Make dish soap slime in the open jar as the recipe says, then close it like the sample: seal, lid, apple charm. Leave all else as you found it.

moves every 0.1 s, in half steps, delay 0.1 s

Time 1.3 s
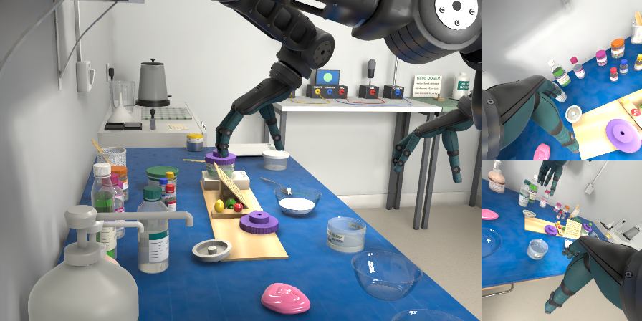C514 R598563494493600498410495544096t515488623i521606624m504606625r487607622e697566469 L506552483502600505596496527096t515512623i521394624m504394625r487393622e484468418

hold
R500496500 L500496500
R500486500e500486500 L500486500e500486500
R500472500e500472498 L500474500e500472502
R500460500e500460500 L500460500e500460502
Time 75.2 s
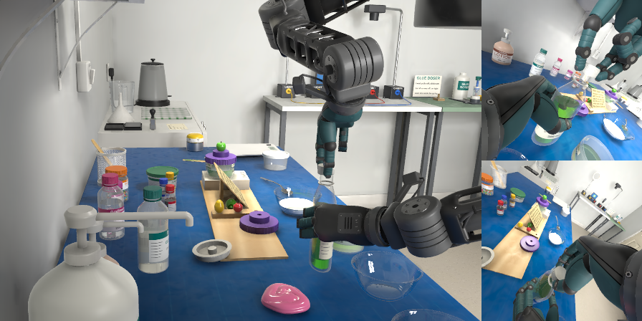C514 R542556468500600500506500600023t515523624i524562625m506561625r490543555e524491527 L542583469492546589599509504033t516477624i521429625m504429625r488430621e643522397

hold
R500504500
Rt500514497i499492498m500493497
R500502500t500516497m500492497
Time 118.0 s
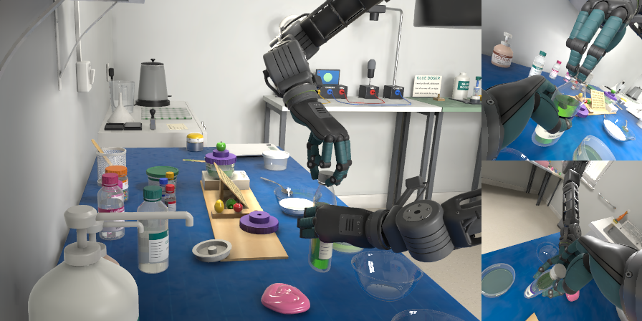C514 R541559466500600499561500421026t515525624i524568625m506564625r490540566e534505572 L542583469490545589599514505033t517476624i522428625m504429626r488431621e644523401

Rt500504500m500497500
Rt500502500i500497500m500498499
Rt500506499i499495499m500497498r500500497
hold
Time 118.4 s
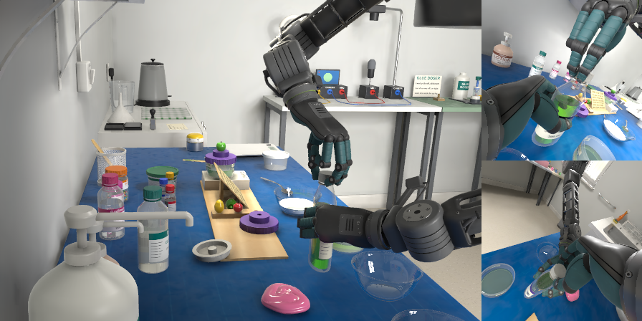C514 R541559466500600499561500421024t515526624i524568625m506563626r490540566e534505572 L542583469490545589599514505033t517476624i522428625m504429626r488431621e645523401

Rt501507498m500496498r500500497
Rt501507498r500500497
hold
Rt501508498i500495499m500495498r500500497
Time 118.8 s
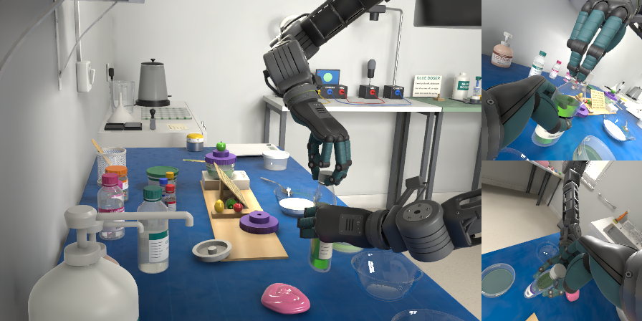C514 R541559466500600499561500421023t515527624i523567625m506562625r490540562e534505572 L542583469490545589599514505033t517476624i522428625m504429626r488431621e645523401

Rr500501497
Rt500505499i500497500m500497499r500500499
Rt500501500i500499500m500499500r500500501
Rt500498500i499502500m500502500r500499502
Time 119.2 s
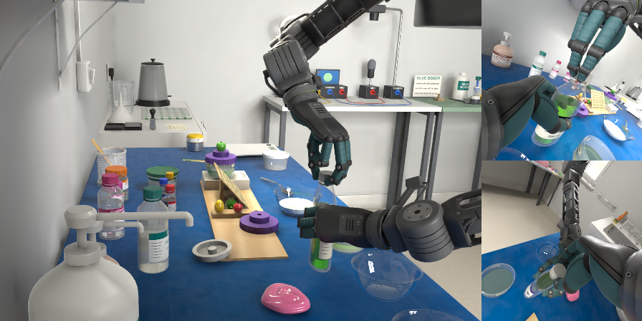C514 R541559466500600499561500421023t515527624i524567625m507563625r490541559e534505572 L542583469490545589599514505033t517476624i522428625m504429626r488431621e645523401

Rt500496500i499504500m500504500
Rt500495500i500505500m500505500r500500501
Rt500497500i500503500m500504500
Rm500506500r500500502
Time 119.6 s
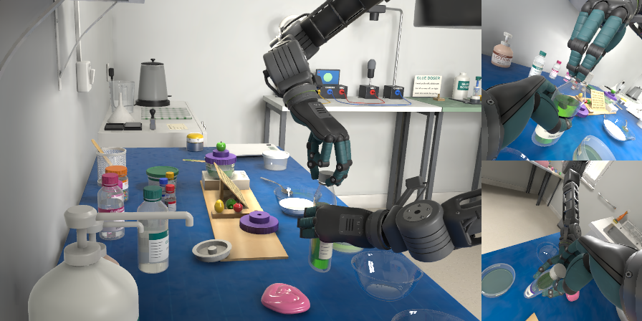C514 R541559466500600499561500421032t515522624i523572625m507567625r490540561e534505572 L542583469490545589599514505033t517476624i522428625m504429626r488431621e645523401

Rm500505500r500500503
R502500500t500499500r500500504
R505500503
R507502506r500500502
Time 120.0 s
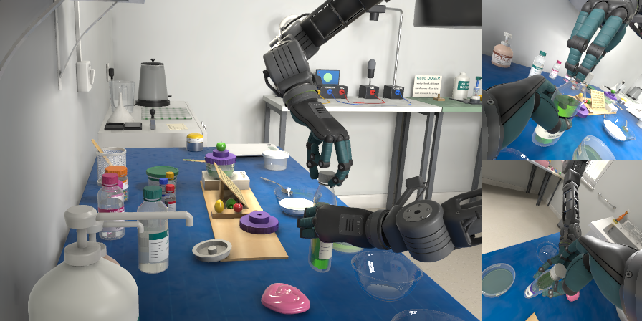C514 R541559466500600499561500421036t515521624i523572625m507572625r490540565e534505573 L542583469490545589599514505033t517476624i522428625m504429626r488431621e645523401

hold
R502500500
hold
hold
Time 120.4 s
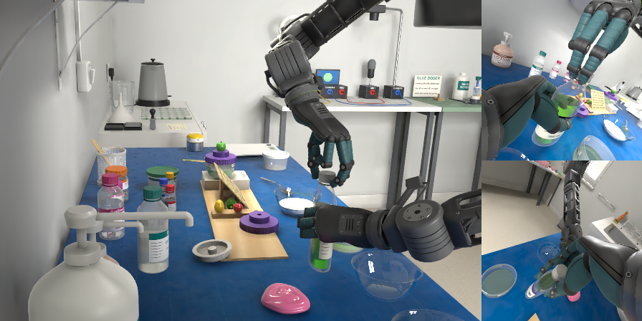C514 R542559467500600499561500421036t515521624i523572625m507573625r490540566e535505573 L542583469490545589599514505033t517476624i522428625m504429626r488431621e645523401

Rt500504500i500495500m500495500
hold
Ri500495500m500495500
Rt500503501i500495500m500495500
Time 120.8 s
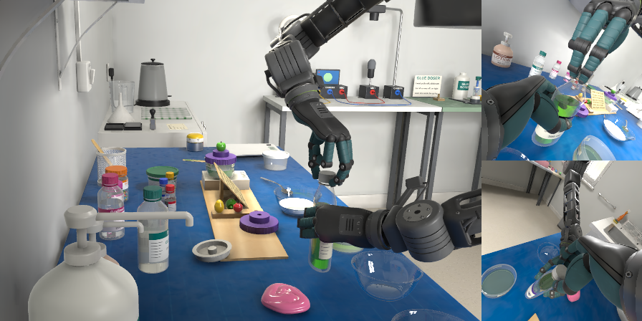C514 R542559467500600499561500421029t515524624i523568625m507568625r490540566e535505573 L542583469490545589599514505033t517476624i522428625m504429626r488431621e645523401

Rt500503501i500495500m500495500
Rt500504500i501500500m500497500
Rt500504499i500498499m500498499
Rt501509498i499495499m499496498r500500498
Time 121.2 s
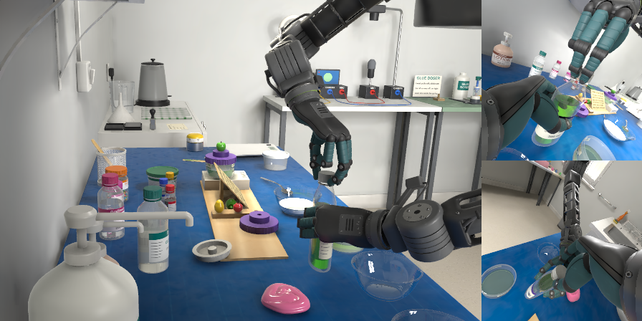C514 R542559466500600499561500421025t515526625i524567626m507566626r490540566e535505573 L542583469490545589599514505033t517476624i522428625m504429626r488431621e644523401

Rt501509497i499494498r500500497
Rt501508498i499495499
Rt501509498i499494499m500494498r500500497
Rt501510498r500500497
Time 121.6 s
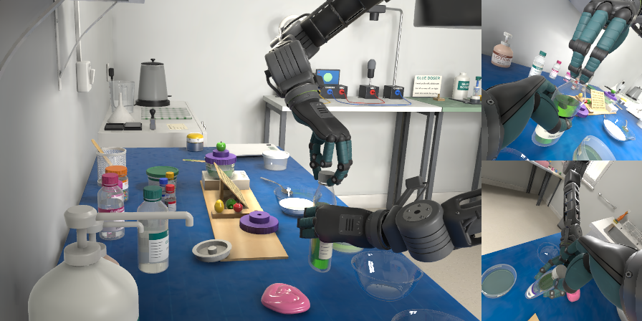C514 R542559467500600499561500421024t515527624i524566625m506565625r490540563e535505573 L542583469490545589599514505033t517476624i522428625m504429626r488431621e644523401

Ri499493498
Rr500501497
hold
Rt501516496i499492498m500492497r500501497
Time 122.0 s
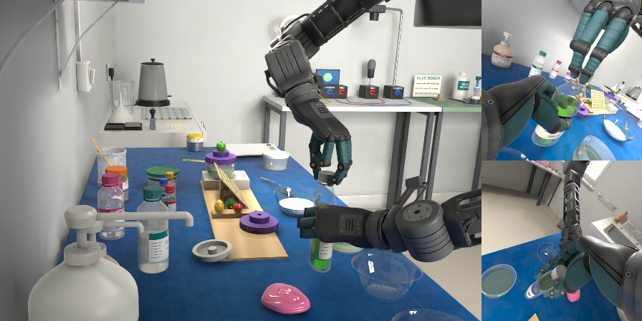C514 R542559467500600499561500421023t515526624i523565625m506565625r490541560e535505573 L542583469490545589599514505033t517476624i522428625m504429626r488431621e644523401

Rt502525492i498487496m500488495r500501498
R502500500500504500500t503532488i498483495m499484494
R502500500500516500500i498483494m499484493r500501499
R502500500500528500500t504532487i498483494m499484493r500501499
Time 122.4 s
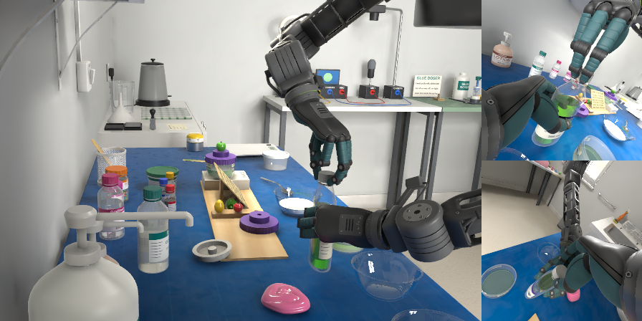C514 R542559467500600499559500419022t514527624i524564625m506564625r490542557e535505574 L542583469490545589599514505033t517476624i522428625m504429626r488431621e644523401

R500500500500532500500
R500500500500534500500t507535485i497483494m499482492
R500500500500534500500t509535485 Lr501506498
R502500500500534500500t510535485i496483493m499481491
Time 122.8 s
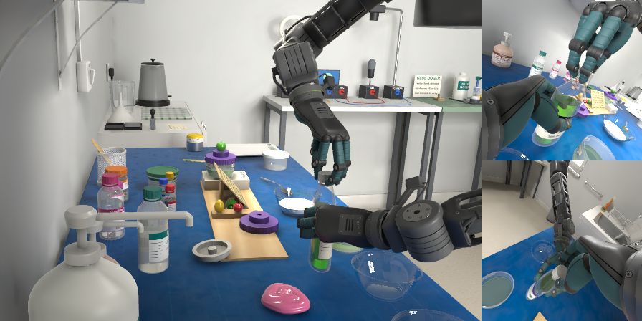C514 R542559467500600500539500408021t510528624i525563625m506565625r490543556e539507578 L542583469490545589599514505033t517476624i522428625m504429626r488431621e644523401

R500500500500532500500t512535485
R500500500500530500500
R500500500500524502500t516535485i496483494m499480491
R500500500500494500500 L500498500500500500500
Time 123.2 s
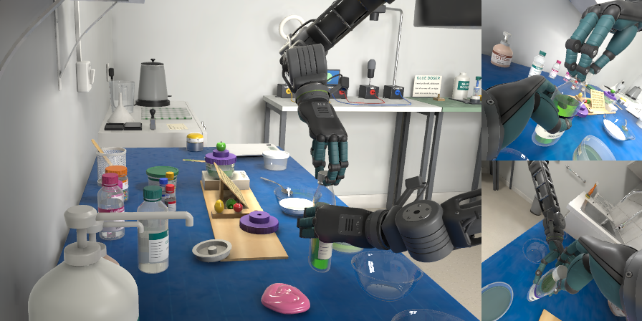C514 R542559467500600499518499402020t507528623i525562625m507565625r490543556e542509580 L542583469490545589599513504033t517476624i522428625m504428626r488430621e644523401

R500500500t518536485
hold
hold
R500502500500500500500t516536484i496481493
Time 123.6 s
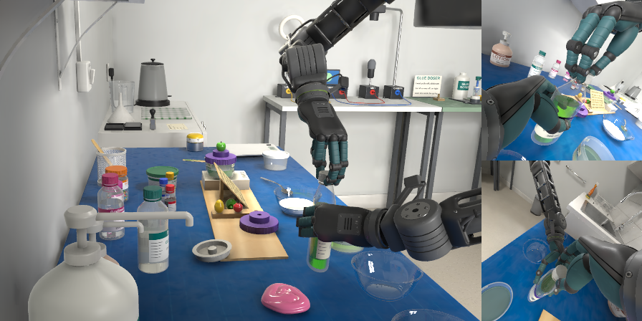C514 R542559467501600499524499403021t510528624i525563625m508565625r490543556e541508580 L542583469491545589599513504033t514476624i522428625m504428626r488429621e644523400

Rt511525492i497487496m498487495 Lt497468488r501506498
Rt502506499i499497499m499497499
R500502502t499499500i500501500m500501500 L504504501
Rt500497500i500503500m501504500 Lt498468489
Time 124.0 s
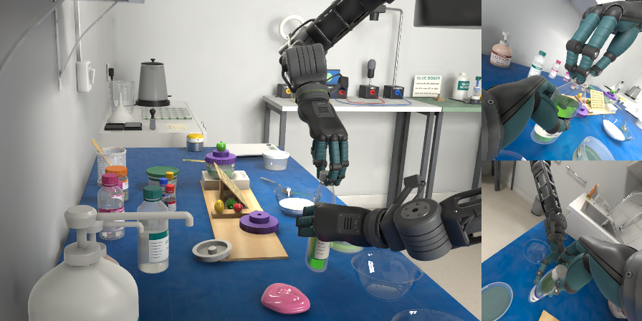C514 R542559466501600499524499403023t510527624i525564626m507566626r490543556e541508579 L542583469491545589599513504033t513476624i522428625m504428626r488428621e644523400

Rt501494500i500506500m501506500r500500501
Rt503482499i499518499m500517499r500498505
Rt504486500i498519499m499513500r500497506 Lt500467489r500505499
Rt503492500i498511499r500498507
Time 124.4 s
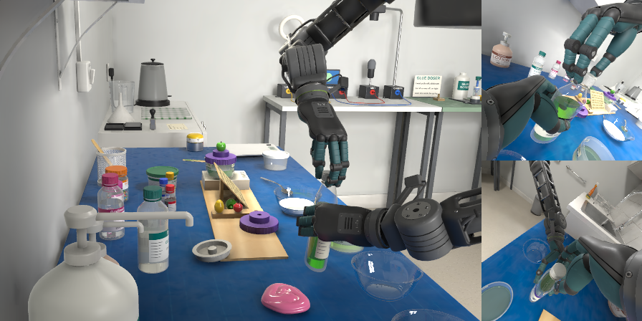C514 R542559467500600499524499403046t512516624i525577626m508577625r490542559e541508580 L542583469490545589599513504033t513477624i522429625m504428626r489429621e644523400

Rt502499501i499501500m499501500r500499505
Ri500497500 Lt501466488i498517495
R502494500r500500502
R500476502500502500500 L504504501499498496500
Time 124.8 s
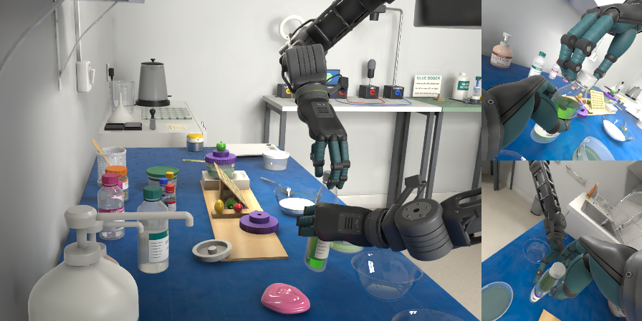C514 R542559467500600499523499403055t514512625i524582625m507581625r490540565e541508580 L542583469490545589599514504033t513477624i521429625m504428626r488429621e644523400

R492462506499506498500 L506504501498498491500
R480464516493518494500 Lt503466488
R465474529490532491500
R453488542484544488500
